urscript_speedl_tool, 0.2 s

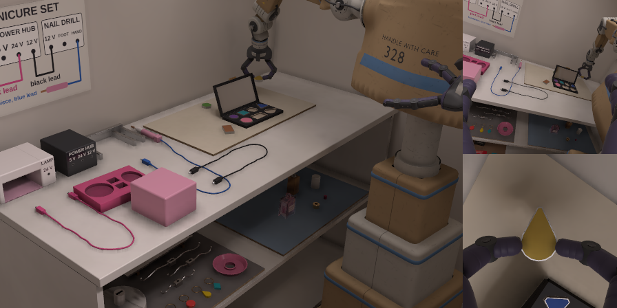R 127 768 2187, 4 97 24, 99 1 -17, 29, tips 0 -24 130, 0 22 130. L 387 423 1210, -70 7 71, 64 -38 66, 126, tips 0 75 146, 0 -74 147. Base. Camera 845, 1 45 90, 100 -3 0

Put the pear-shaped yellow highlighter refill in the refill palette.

speedl(in_tool([-0.065, 0.110, -0.028, -0.27, 0.01, 1.20]), a=5) # right
rq_move(225) # right
set_thumb([0.000, 0.000, 0.000]) # right
set_index([0.000, 0.000, 0.000]) # right
speedl(in_tool([0.000, 0.000, 0.000, 0.00, 0.00, 0.00]), a=5) # left
rq_move(0) # left
set_thumb([0.000, 0.000, 0.000]) # left
set_index([0.000, 0.000, 0.000]) # left
set_base([0.000, 0.000, 0.00])
